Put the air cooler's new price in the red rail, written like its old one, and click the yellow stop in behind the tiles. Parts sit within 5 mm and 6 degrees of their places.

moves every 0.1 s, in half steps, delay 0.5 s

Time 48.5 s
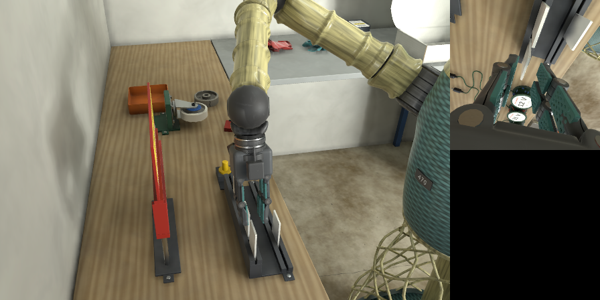C532 R516641423504597475598500518030e531557553

hold
R500500500500500500470
R500500500
hold
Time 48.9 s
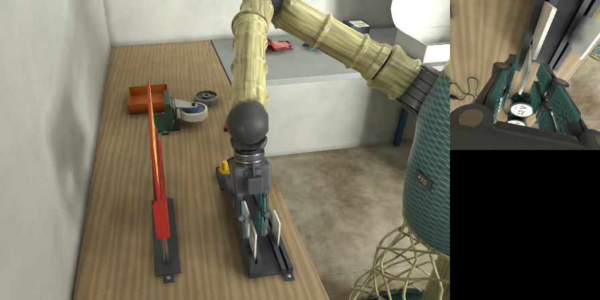C532 R516650423505597475598500518030e529560551

hold
hold
hold
R500478500
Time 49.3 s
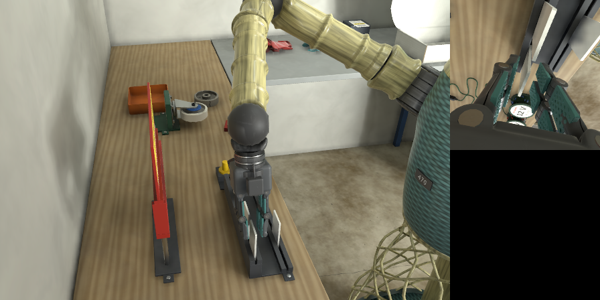C532 R516650423504597475598500518004e529560551

R498452500
R484426501e513480511
R464414505e513484513
R445418520e512490521
R437432539e513498533
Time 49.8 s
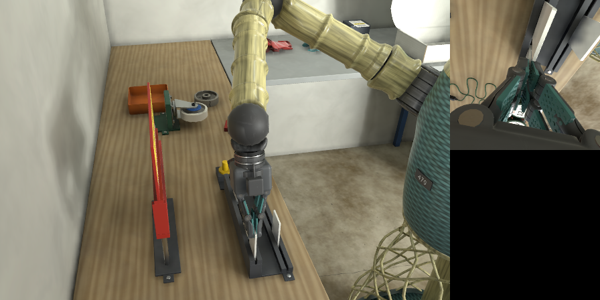C532 R516648423505597475598500518003e529559552

R441450563e516506551
R448470584e521512567
R455482594e524516574
R457488598e524522574
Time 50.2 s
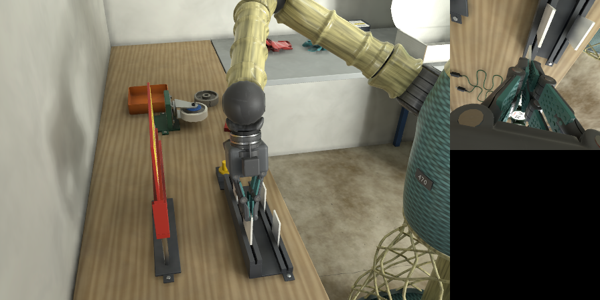C532 R511633424504597475598500518003e532556555

R459490597
R459490597
R459490597e527522562
R459490597e527526560
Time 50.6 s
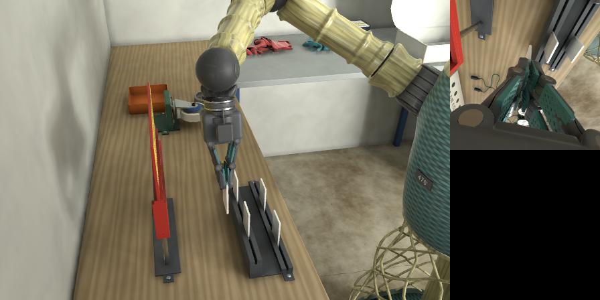C532 R497623442504597474598500518003e537558569

R459490597e528524556
R459488595e528522552
R459488595e528520548
R457488594e525518540
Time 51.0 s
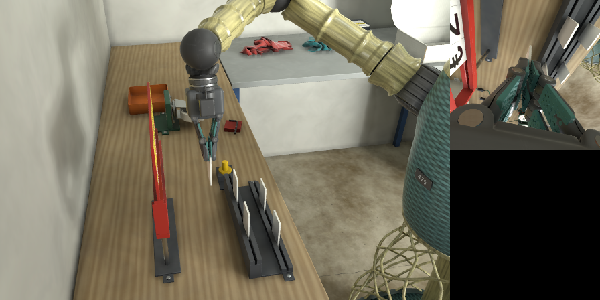C532 R489621461505597474598500518003e543563584

R447494586e514518527
R432498574
R415504545
R409510519
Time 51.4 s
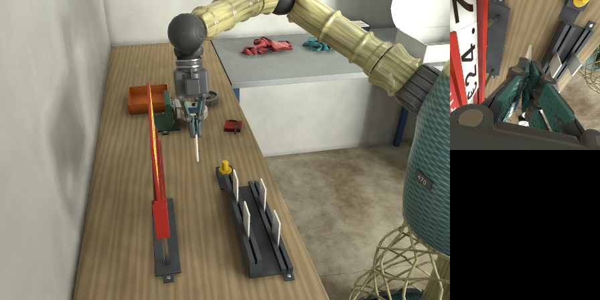C532 R480619483505597474598500518003e549568596

R426512498
R449508490500500502500e473506468
R475502492
hold
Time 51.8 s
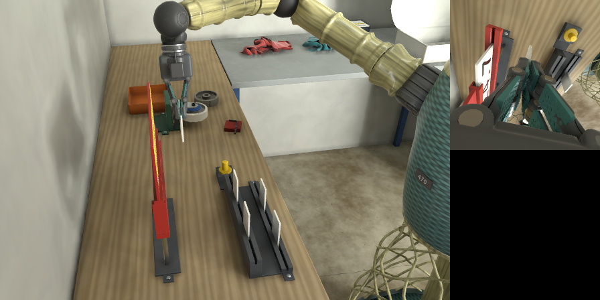C532 R467618501505596474598500518003e549571598

hold
hold
hold
hold
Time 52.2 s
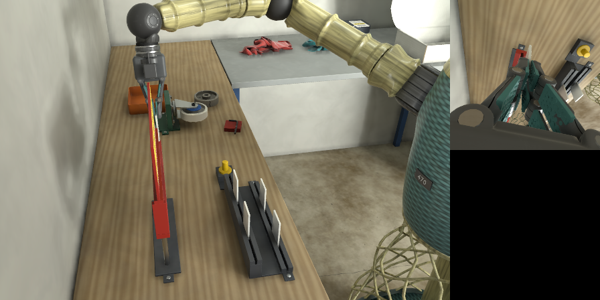C532 R453620502505597475598499518003e544572591

R500498498
R500498496
hold
hold
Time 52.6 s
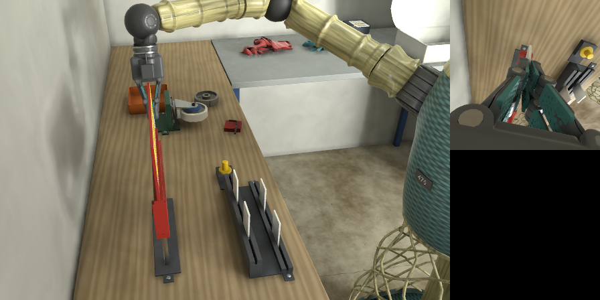C532 R453620501505597475598500518003e544572591

hold
R502514498
R502526494
R503522482
R505506467
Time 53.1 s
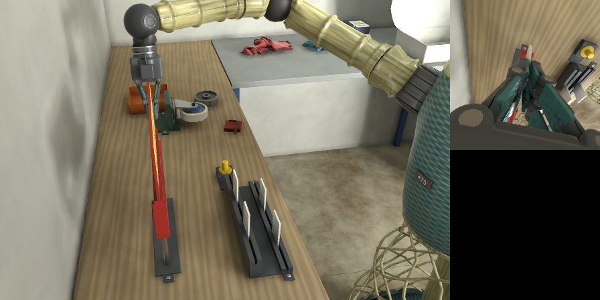C532 R452620501505597475598500518003e543572591

R510500453
R512500447e486496479
R510500453e486498479
R505500463e491498485
